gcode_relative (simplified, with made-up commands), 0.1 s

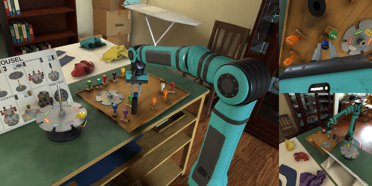R 576 -76 887, 0 0 -100, 62 78 0, 22. Camera -179 600 1523, 62 -58 -53, -65 -76 7

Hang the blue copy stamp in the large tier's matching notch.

G91 G1 X-0.2 Y-0.2 Z3.5 A0.0 B0.0 C0.0 S0.0
